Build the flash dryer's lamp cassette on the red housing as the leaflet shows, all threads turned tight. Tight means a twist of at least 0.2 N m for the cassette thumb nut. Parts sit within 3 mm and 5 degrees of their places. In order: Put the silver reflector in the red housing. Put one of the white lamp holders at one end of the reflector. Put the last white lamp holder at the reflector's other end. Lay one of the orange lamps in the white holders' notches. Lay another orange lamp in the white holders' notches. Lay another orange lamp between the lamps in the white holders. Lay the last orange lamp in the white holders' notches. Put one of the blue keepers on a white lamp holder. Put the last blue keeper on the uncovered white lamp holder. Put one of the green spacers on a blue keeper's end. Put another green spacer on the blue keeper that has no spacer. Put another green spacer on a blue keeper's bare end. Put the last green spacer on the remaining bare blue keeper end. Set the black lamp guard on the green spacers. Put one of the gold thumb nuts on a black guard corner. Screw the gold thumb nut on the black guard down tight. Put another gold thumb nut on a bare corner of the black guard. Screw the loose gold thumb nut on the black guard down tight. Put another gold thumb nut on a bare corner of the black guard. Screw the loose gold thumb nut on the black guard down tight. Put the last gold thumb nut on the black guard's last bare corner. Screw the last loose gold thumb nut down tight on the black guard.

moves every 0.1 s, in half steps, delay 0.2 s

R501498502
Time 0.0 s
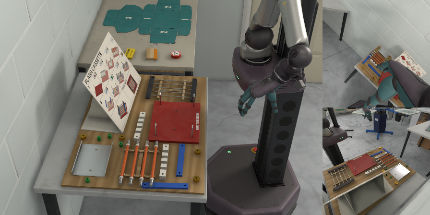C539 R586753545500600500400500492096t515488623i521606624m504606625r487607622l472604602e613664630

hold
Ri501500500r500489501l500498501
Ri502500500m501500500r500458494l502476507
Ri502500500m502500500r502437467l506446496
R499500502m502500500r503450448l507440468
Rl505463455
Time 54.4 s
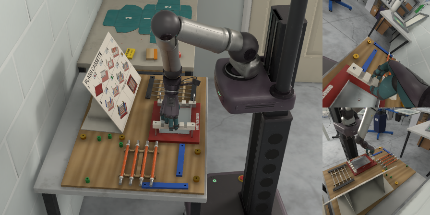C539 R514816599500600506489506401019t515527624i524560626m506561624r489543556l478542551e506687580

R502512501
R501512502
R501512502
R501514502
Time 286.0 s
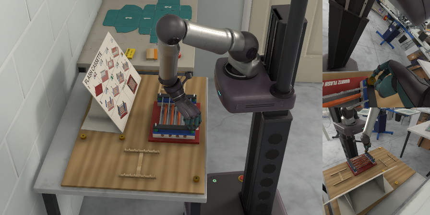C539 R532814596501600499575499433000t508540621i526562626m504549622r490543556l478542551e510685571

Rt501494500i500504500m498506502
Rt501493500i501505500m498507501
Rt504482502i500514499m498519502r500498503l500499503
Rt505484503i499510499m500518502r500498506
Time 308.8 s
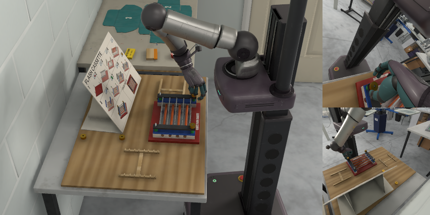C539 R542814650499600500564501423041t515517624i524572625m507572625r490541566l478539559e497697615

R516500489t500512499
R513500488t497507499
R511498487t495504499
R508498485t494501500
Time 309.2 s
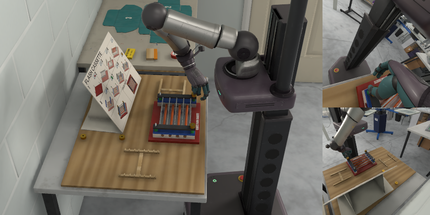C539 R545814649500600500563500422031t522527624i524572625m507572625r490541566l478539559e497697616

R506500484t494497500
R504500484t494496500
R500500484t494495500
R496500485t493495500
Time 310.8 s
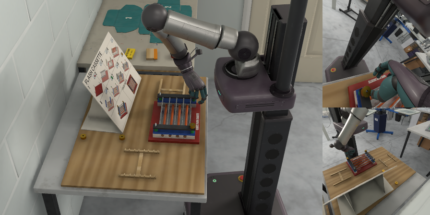C539 R541814643500600500563500423040t510518624i524572625m507572625r490541566l478539559e497695611

R494500514t505501500
R496500516
R498500517t505499501
R500500516t506499501
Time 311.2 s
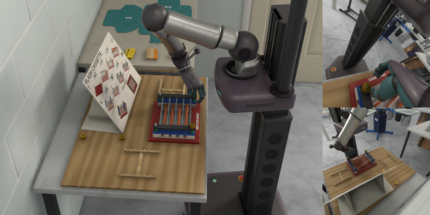C539 R539814644500600500563500423035t512522624i524572625m507572625r490541566l478539559e497696611

R504500515500500500500
R508500514t506501500
R511500516
R514500515
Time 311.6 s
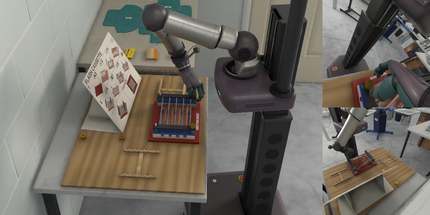C539 R539814647500600500564500423037t513520625i524572625m507572625r490541566l478539559e497696612

R518500512t507503500
R519500507t504505499
R518498503t503506499
R519498503t502507499
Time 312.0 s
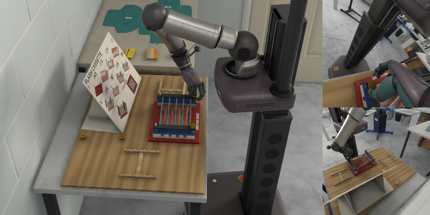C539 R540814649499600500564500423040t517517625i524572625m507572625r490541566l478539559e497697614

R518498499t499507499
R517500495t498508499
R517500493
R518500491t498509499
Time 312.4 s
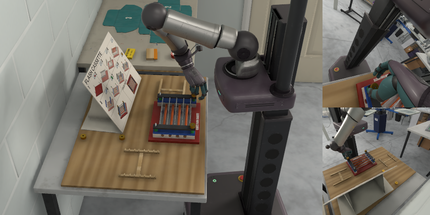C539 R543814650500600500564500423039t519518625i524572625m507572625r490541566l478539559e497697616

R519500486t498511499
R516500483t497512498
R510500483t496509498
R507498479t494508498
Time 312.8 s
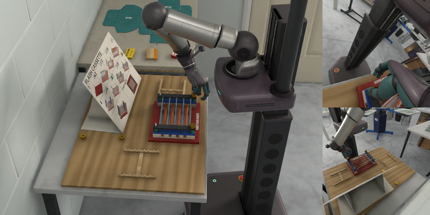C539 R545814649500600500563501423036t519522625i524572625m507572625r490541566l478539559e497697617

R505498480t493506499
R501500481t492500500
R498502484t493497500
R496502485t495495501
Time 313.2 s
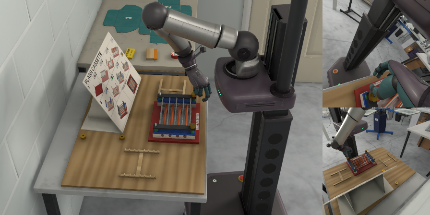C539 R546814646500600500563500423027t517530623i524572625m507572625r490541566l478539559e497697615

R494500485t497493501
R492500488t497492501
R489500491t498491501
R486500494t498490501
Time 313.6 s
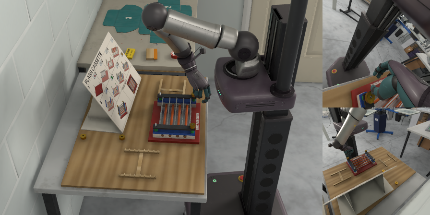C539 R546814644500600500563500423028t514529623i524572625m507572625r490541566l478539559e497696614

R486500496t500491501
R485500498t500491501
R486500502t501491501
R486500508t501491501
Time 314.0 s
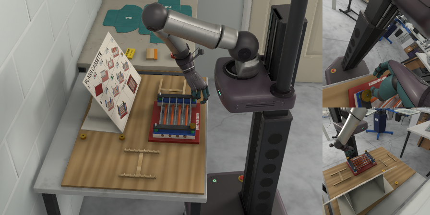C539 R543814642500600500563500423033t512525624i524572625m507572625r490541566l478539559e497695611

R486500510t502491501
R489500511t503495501
R491500511t503495501
R492500515t503494501
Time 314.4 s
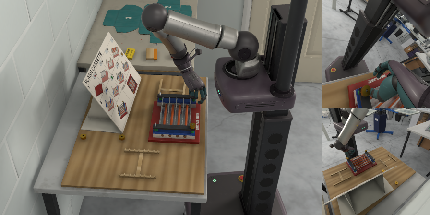C539 R541814643500600500564500423036t512521624i524572625m507572625r490541566l478539559e497695611

R496500516t504497501
R498500515t503500500
R500500515t503502500
R504500515t503504500
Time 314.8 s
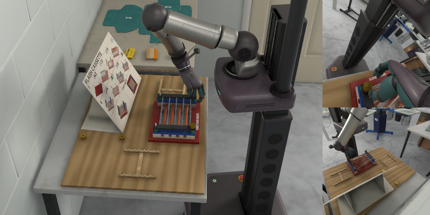C539 R539814645500600500564500423042t515515625i524572625m507572625r490541566l478539559e497696611

R508498514t503504500
R510498514t503505499
R510500512t502506499
R513500509t502507499
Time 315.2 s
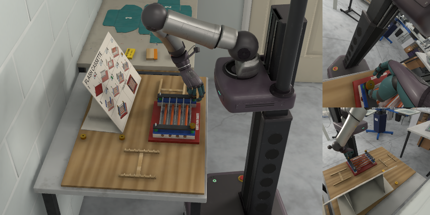C539 R539814647500600500564500423041t515517625i524572625m507572625r490541566l478539559e497696613

R514500506t502507499
R518498505t503507499
R520498505t504508499
R521498502t505509499
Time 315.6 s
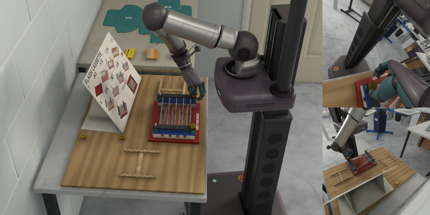C539 R541814649499600500564500423040t513518625i524572625m507572625r490541566l478539559e497697615

R522500496t505511499
R519500493t502511499
R516500489t501512499
R517500487t500513498
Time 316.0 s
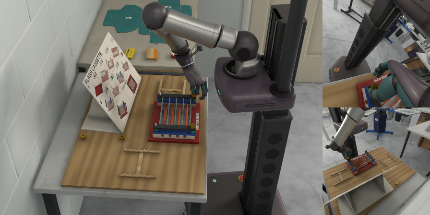C539 R543814650499600500564501423040t517518625i524572625m507572625r490541566l478539559e497697616

R512500484t497508498
R508500483t495505499
R506500484t494501500
R504500484t494498500
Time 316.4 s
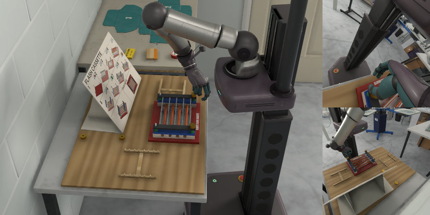C539 R546814648500600500563500423028t520529623i524572625m507572625r490541566l478539559e497697617

R502500483t494496500
R498500484t493495501
R493500483t493495501
R491500484t493494501
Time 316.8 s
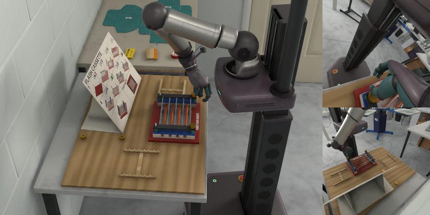C539 R547814646500600500563500423029t518528623i524572625m507572625r490541566l478539559e497696615

R490500486t495492501
R487500491t495491501
R486500494t496491501
R482502497t496490501
